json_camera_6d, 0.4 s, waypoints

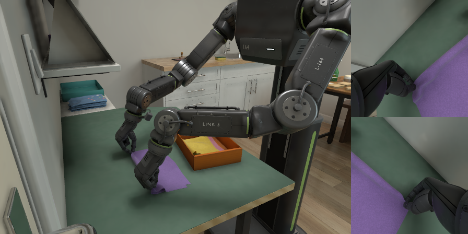R -164 125 818, 23 86 45, -87 39 -30, 0, tips 12 34 104, 14 45 105, 6 38 53, -8 36 47, -18 35 43. L -66 196 630, 23 86 45, 87 -39 30, 0, tips 15 -35 103, 14 -46 105, 5 -37 52, -8 -36 47, -18 -35 42. Base. Camera 435, -1 -93 -37
{"right": {"position": [-0.164, 0.125, 0.818], "rotation": [0.438, 0.322, -0.839, -0.868, 0.394, -0.302], "gripper": 0.000, "thumb": [0.012, 0.034, 0.104], "index": [0.014, 0.045, 0.105], "middle": [0.006, 0.038, 0.053], "ring": [-0.008, 0.036, 0.047], "little": [-0.018, 0.035, 0.043]}, "left": {"position": [-0.066, 0.196, 0.630], "rotation": [-0.434, -0.324, 0.841, 0.871, -0.388, 0.301], "gripper": 0.000, "thumb": [0.015, -0.035, 0.103], "index": [0.014, -0.046, 0.105], "middle": [0.005, -0.037, 0.052], "ring": [-0.008, -0.036, 0.047], "little": [-0.018, -0.035, 0.042]}, "base": [0.000, 0.000, 0.000]}

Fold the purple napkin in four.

{"right": {"position": [-0.165, 0.124, 0.817], "rotation": [0.438, 0.324, -0.839, -0.869, 0.392, -0.302], "gripper": 0.000, "thumb": [0.013, 0.030, 0.104], "index": [0.014, 0.049, 0.105], "middle": [0.005, 0.037, 0.058], "ring": [-0.009, 0.034, 0.052], "little": [-0.017, 0.033, 0.047]}, "left": {"position": [-0.068, 0.196, 0.630], "rotation": [-0.435, -0.324, 0.841, 0.871, -0.387, 0.302], "gripper": 0.000, "thumb": [0.013, -0.030, 0.103], "index": [0.013, -0.049, 0.105], "middle": [0.005, -0.037, 0.056], "ring": [-0.008, -0.035, 0.050], "little": [-0.017, -0.034, 0.047]}, "base": [0.000, 0.000, 0.000]}
